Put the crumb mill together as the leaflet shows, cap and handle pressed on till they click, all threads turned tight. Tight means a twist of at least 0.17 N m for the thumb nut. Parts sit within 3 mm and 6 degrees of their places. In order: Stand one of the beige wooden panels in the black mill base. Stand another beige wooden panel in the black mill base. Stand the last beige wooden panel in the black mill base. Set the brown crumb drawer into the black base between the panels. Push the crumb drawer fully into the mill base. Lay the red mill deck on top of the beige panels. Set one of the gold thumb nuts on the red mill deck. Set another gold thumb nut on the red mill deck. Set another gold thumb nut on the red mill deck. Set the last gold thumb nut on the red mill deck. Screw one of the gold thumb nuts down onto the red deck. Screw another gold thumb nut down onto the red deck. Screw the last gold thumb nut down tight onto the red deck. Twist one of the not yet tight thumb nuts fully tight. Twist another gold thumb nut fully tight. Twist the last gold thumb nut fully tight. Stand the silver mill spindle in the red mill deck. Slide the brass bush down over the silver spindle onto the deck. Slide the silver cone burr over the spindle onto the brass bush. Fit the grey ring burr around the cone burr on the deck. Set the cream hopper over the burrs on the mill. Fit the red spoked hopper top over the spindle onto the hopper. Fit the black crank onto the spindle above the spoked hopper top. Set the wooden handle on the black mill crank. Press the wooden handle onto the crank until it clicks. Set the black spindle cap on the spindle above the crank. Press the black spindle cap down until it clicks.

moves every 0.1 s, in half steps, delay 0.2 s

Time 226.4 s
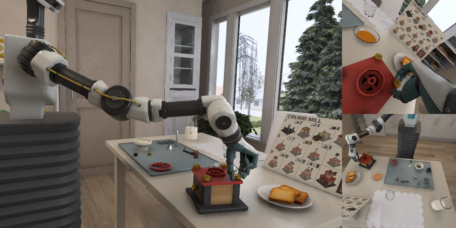C506 R554566435500600500582500558027t515524624i524567625m506565625r490540566l479539559e458511436

Rt500504500i500496500m500495500
Rt500504500i500496500m500501500
Rt500499500i500496500
Rt500506498i499498499m500496498
Rt502517495i498493497m499489496r500500498l500500498
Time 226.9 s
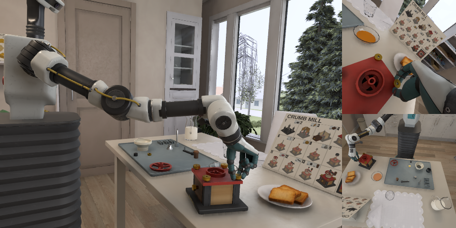C506 R554566435500600500582500558019t515528624i524562625m507562626r490540566l479539559e458511436

Rt502519494i498492497r500500497
Rt502520494i498491497m499490496l501500497
R492496501t502521494i499490497m500489496r500500497
Rr500500497l501501497
Rt502520494
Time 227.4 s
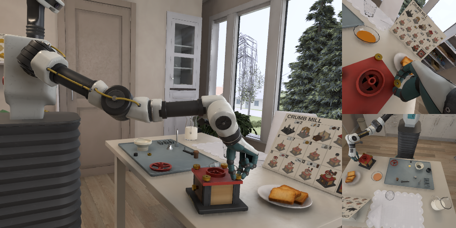C506 R554566435500600500582500558016t515529624i523561625m506561625r490540563l479539557e458511436

Rt502522492i498488496m499487494r500500497l500500498
Rt502525490i497487495m499485493l500500498
R493496503500514500500t503528488i497486494m499484492r500501497l500500498
R493496503500538500500t503528489l500501498
